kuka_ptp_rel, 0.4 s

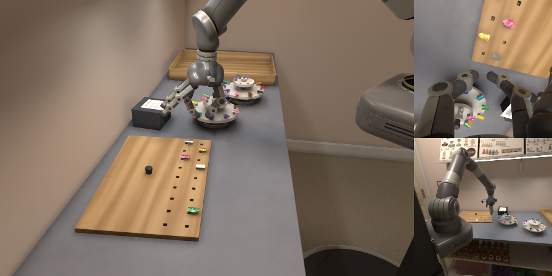R joints -43 46 -27 97 19 50 -69, 601 237 121, 3 4 -100, 57 82 5, 15, tips 0 -20 176, 30 125 156, 0 18 178, -30 124 157. Torso joints 777. Base. Camera -113 880 580, 63 -59 -50, -67 -74 2

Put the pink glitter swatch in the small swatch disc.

PTP_REL {A1 -10.76, A2 4.98, A3 -1.57, A4 -0.41, A5 7.90, A6 -5.28, A7 16.15}
GRIP(15.0)
